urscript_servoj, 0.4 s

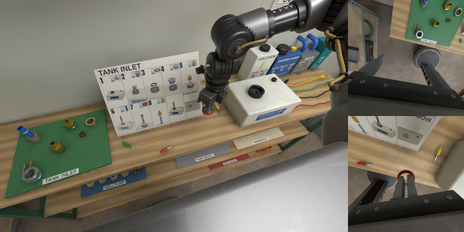R joints 107 39 -117 124 -70 3 144, 437 -262 155, -1 0 -100, 48 -88 0, 8. L joints -1 131 2 113 -72 37 120, 355 536 379, 0 0 -100, 0 -100 0, 110. Torso joints 737. Base. Camera 120 -20 642, 55 -17 -82, -30 -95 0
servoj([1.8700, 0.6721, -2.0374, 2.1693, -1.2142, 0.0453, 2.5188]) # right
rq_move(236) # right
servoj([-0.0198, 2.2832, 0.0326, 1.9705, -1.2520, 0.6488, 2.0978]) # left
rq_move(0) # left
set_torso([0.737])
set_base([0.000, 0.000, 0.0000])

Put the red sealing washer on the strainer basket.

servoj([1.9665, 0.9101, -2.1082, 2.0300, -1.2735, 0.1222, 2.1421]) # right
rq_move(230) # right
servoj([-0.0203, 2.2822, 0.0302, 1.9670, -1.2521, 0.6487, 2.0935]) # left
